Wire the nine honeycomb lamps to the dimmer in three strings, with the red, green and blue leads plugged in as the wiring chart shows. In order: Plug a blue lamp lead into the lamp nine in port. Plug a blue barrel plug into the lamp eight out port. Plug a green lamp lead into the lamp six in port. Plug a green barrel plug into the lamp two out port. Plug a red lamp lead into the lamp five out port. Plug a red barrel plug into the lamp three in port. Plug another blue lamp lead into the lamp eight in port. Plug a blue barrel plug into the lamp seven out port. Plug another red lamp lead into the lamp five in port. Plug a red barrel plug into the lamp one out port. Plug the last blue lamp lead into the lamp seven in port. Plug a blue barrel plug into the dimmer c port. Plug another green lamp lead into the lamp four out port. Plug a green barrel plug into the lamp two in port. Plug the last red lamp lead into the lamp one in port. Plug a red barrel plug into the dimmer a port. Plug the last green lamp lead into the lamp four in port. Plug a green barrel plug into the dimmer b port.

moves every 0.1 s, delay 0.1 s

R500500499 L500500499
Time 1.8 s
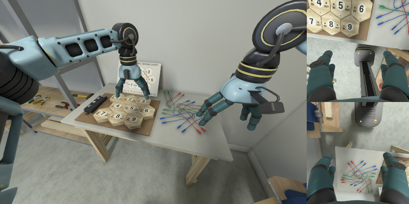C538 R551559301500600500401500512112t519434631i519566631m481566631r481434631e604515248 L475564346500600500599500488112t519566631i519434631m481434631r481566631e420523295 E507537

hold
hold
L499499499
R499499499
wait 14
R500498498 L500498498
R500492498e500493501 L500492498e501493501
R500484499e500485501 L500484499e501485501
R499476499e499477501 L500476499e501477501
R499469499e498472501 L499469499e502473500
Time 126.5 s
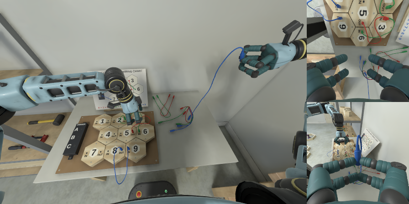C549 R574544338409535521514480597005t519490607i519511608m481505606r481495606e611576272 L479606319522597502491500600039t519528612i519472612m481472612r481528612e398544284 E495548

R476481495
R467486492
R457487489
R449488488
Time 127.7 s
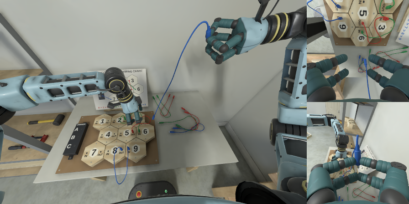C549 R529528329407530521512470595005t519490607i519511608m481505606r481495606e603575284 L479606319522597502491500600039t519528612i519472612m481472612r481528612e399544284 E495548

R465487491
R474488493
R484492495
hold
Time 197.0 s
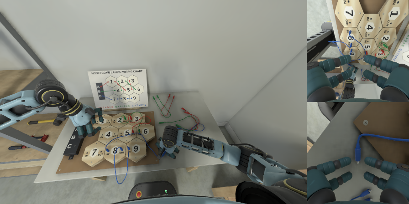C549 R518669299501600502421500561022t519481609i519519609m481519609r481481609e588607269 L436607306522597502491500600024t519520609i519480609m481480609r481520609e373555248 E495548

R501510499t500505500i500495500m500495500r500505500
R501505499t500505500i500495500m500495500r500505500
Rt500505500i500495500m500495500r500505500
Rt500505501i500495501m500495500r500505500
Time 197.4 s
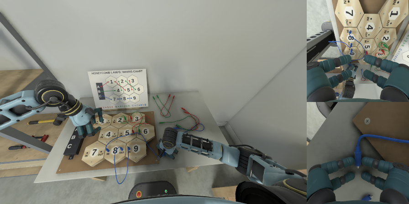C549 R518672299501600502421500561009t519488608i519513608m481513609r481487609e588607269 L436607306522597502491500600024t519520609i519480609m481480609r481520609e373555248 E495548

Rt500499501i500501501m500495500r500505500
Rm500495500r500505500
Rm500495500r500505500
Rt500501500i500499500m500500499r500500499
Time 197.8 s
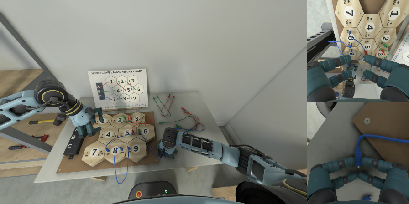C549 R518672299501600502421499561008t518488608i519513608m481507609r481493609e588607269 L436607306523597502491500600024t519520609i519480609m481480609r481520609e373555248 E495548

Rt500502499i500496498m500499498r500501498
Rt500504498i500494497m500496496r500504496
Rt500504498i500493497m500494496r500506496
hold
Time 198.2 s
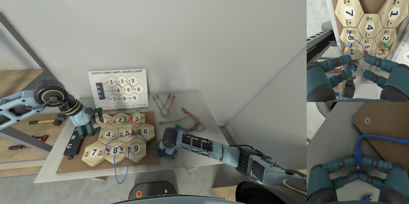C549 R518672299501600502421500561006t518489608i519512607m481506607r481494607e588607269 L436607306522597502491500600024t519520609i519480609m481480609r481520609e373555248 E495548

hold
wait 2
R501498500
R501495500
R501488499
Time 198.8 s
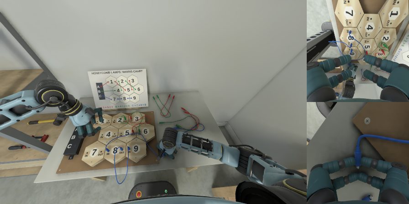C549 R518671299501600502421500561006t518489608i519512608m481506607r481494607e588607269 L436607306523597502491500600024t519520609i519480609m481480609r481520609e373555248 E495548

R501481499
R501472499
R500464500500502502500
R499456501501508513500
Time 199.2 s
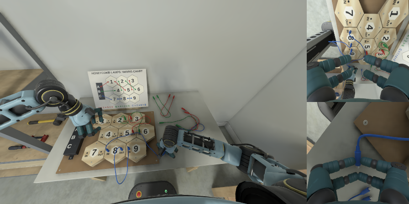C549 R518663299500600502421499561006t518489608i519512608m481506607r481494607e589606270 L436607306523597502491500600024t519520609i519480609m481480609r481520609e373555248 E495548

R499451504502516527500
R497450509501521537500
R493450515499523542500
R487453522497523544500e535477475
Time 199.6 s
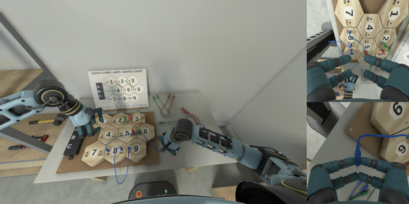C549 R516649301472596505436477574006t518489608i519512608m481506607r481494607e598601265 L436607306523597502491500600024t519520609i519480609m481480609r481520609e373555248 E495548

R481456529494522545500
R476460537492520545500
R472463544490519545500
R469468549488517544500
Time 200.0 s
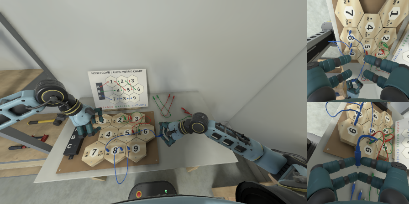C549 R507633312427568511477460589006t518489608i519512608m481506607r481494607e606597258 L436607306522597502491500600024t519520609i519480609m481480609r481520609e372555248 E495548

R469473551488514541500
R473479543490510533500
R479486533493507524500
R487492519496504514500
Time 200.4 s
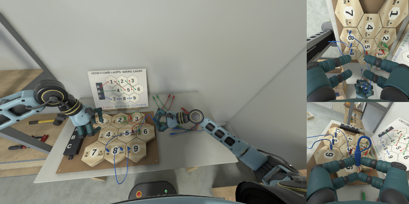C549 R497625327408536515503468595006t518489608i519512609m481506607r481494607e596606259 L436607306522597502491500600024t519520609i519480609m481480609r481520609e372555248 E495548

hold
hold
hold
R500500499500501501500
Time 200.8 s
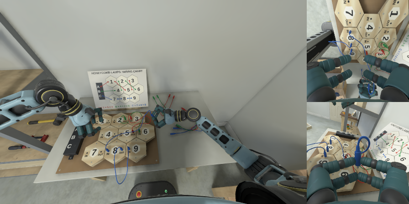C549 R495623330406531516506470595006t518489608i519512609m481506607r481494607e594607260 L436607306522597502491500600024t519520609i519480609m481480609r481520609e372555248 E495548

hold
Rt500504498i500493495
hold
R501499499 L505499501500499500500
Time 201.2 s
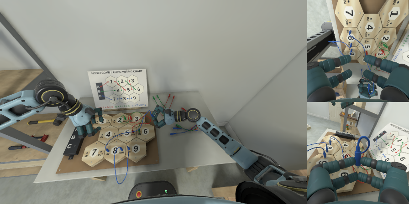C549 R495624330406530517507470595006t518489608i519512608m481506607r481494607e594608260 L436607306522597502491500600024t519520609i519480609m481480609r481520609e372555248 E495548

L514497503501496499500
L529494508503491496500
L546492513504485494500e509496528
L559490517505480491500
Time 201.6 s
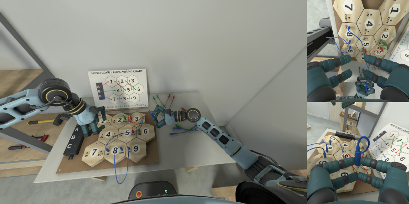C549 R495624330406530517507470595006t519489608i519511608m481506607r481494607e594608260 L444605309525597506482498598024t519520609i519480609m481480609r481520609e374555253 E495548

L567491519505477489500
L570493519506474486500
L571496518506472484500
L569499516506471481500
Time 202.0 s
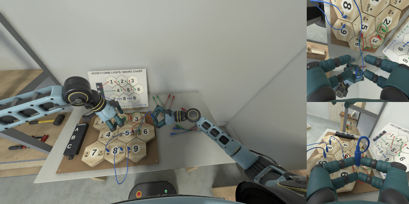C549 R495624330406530517507470595006t519489608i519511608m481506607r481494607e593608259 L463603315532593518459497591024t519520609i519480609m481480609r481520609e379555263 E495548

L567504515505469478500
L558507511504472478500
L544507507503478481500
L528506503502485486500e511511510
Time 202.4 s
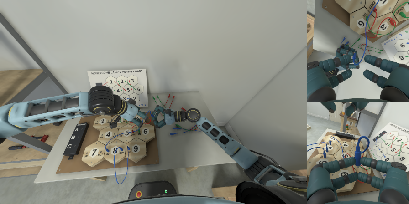C549 R495624330406530517507470595006t519489608i519511608m481506607r481494607e593608259 L486605321544582537429507570024t519520609i519480609m481480609r481520609e389561276 E495548

Le505506504
hold
L501500499
hold
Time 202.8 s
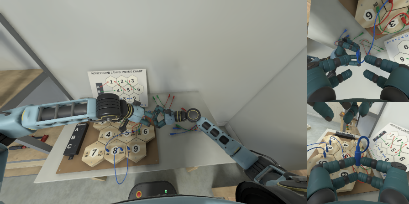C549 R495624330406530517507470595006t519489608i519511608m481506607r481494607e593608259 L489606321547579541425511565024t519520609i519480609m481480609r481520609e390562277 E495548

hold
hold
hold
L499500499
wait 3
L502506501
L505513503501500501500
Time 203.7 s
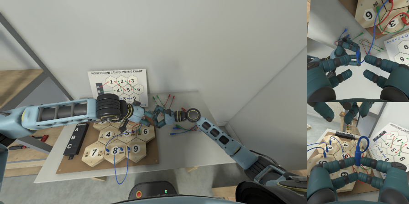C549 R495624330406530517507470595006t519489608i519511608m481506607r481494607e593608259 L489606322547578541425511565024t519520609i519480609m481480609r481520609e390563277 E495548

L509521505501500502500
L511525506501499503500
L510523505
L508519504501500502500
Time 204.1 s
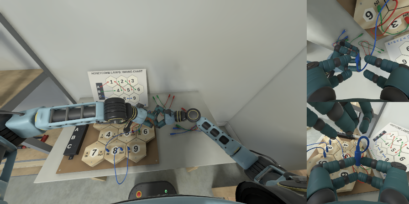C549 R495624330406530517507470595006t519489608i519511608m481506607r481494607e593608259 L492614324545579542424509565024t519520609i519480609m481480609r481520609e394566280 E495548

L505512502501500501500
L503506500
hold
L500501499
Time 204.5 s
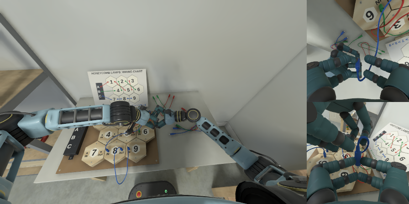C549 R495624330406530517507470595006t519489608i519511608m481506607r481494607e593608259 L494617324544579542424507565024t519520609i519480609m481480609r481520609e396568281 E495548

hold
hold
hold
L500501500t500495500i500505500m500505500r500495500
L501502500
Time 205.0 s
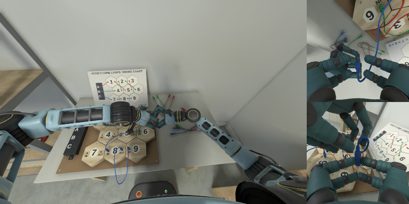C549 R495624330406530517507470595006t519489608i519511608m481506607r481494607e593608259 L494617324544579542424507565023t519519609i519480609m481480609r481520609e396568281 E495548

L501502500t500495500i500505500m500505500r500495500
Lt500495500i500505500m500505500r500495500
Lt500495500i500505500m500505500r500495500
L500500499t500495500i500505500m500505500r500495500
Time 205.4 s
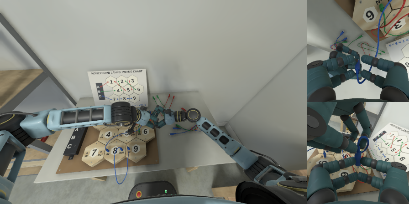C549 R495624330406530517507470595006t519489608i519511608m481506607r481494607e593608259 L494618325544579542424507565008t519512609i519487609m481487609r481512609e396569281 E495548

Lt500495500i500505500m500505500r500495500
Lt500495500i500505500m500505500r500495500
Lt500495500i500505500m500500499r500500499
Lt500495500i500505500m500500499r500500499
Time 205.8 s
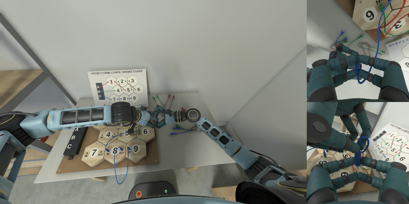C549 R495624330406530517507470595006t519489608i519512608m481506607r481494607e593608259 L494618325544579542424507565000t519506610i519492609m481490610r481509610e397569281 E495548

Lt500494499i500505499
Lt500495499i500506499
hold
Li500507498
Lt500496496i500505495m500503498r500498498
Lt500497496i500504495r500497498
Lt500495495i500506494m500505497r500496497
R500500499500499500500t500503499i500495497m500496498r500503498 Lt500493495i500509493m500507496r500493496
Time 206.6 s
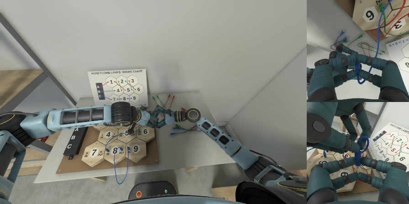C549 R495624330406530517507470595006t519489608i519512608m481506607r481494607e593608259 L494618325544579542424507565000t519504611i519492611m481491609r481509609e397569281 E495548

R500500498498495499500t500501499i500498499m500499499r500501499 Lt500493495i500510493m500507495r500493496
R500499498497492498500t500499500i500501500m500501500r500499500 Lm500507495
R500499499497492498500t500497500i500503500m500503500r500497500
Rt500495500i500505500m500505500r500495500
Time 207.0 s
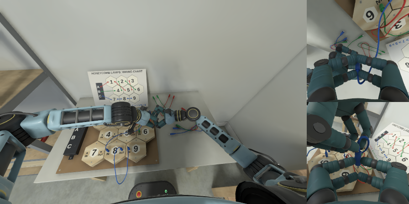C549 R495624329406532511502472596009t519488609i519513609m481507608r481493608e592607262 L494618325544579542424507565000t519503610i519493611m481491609r481508609e397569281 E495548

R500499499500498499500t500490500i500510500m500512501r500489501
Rt500494500i500506500r500489501
Ri500503500
Rm500504500
